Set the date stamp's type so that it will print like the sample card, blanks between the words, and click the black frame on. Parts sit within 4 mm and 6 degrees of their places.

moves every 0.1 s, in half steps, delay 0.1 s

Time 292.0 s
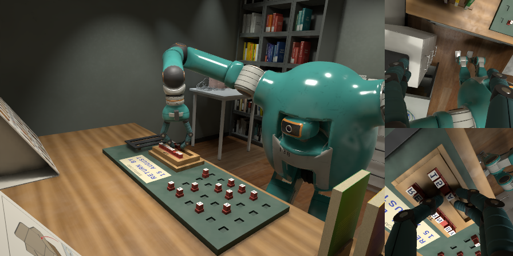C517 R490578458508600504599492513022t500479645i512520647m488517646e485503528 L618514370500600499423500564126t500575645i512426647m488426647e683491360

Rt500494501
R500492500
R501476502t500497501
R509466493t500502500
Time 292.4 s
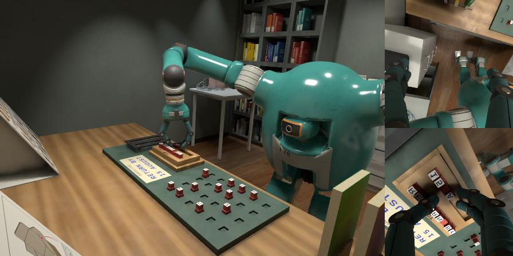C517 R490576458508600504599492513028t500474645i512520647m488519646e486503529 L618514370500600499423500564126t500575645i512426647m488426647e683491360

R520468474t500504500
R530476452t500504500
R541486432
R550494421501500502500e492458405
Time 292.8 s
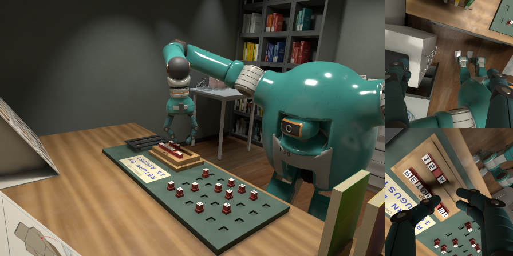C517 R496571448508600504599492513024t500478645i512520647m488519646e483498519 L618514370500600499423500564126t500575645i512426647m488426647e683491360

R554498414t500501500e497458395
R554502414499498502500e503466395
R555508416
R547516424499500502500
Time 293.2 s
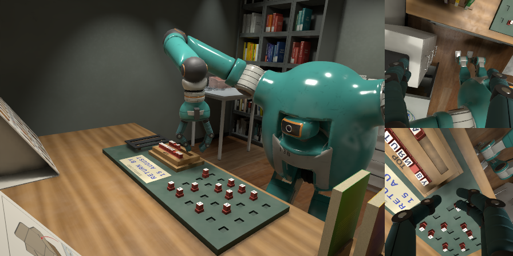C517 R508571429506600504599493514024t500479645i512520647m488519646e484491495 L618514370500600499423500564126t500575645i512426647m488426647e683491360

R535528442
R523532464
R510530483498498501500
R503520495
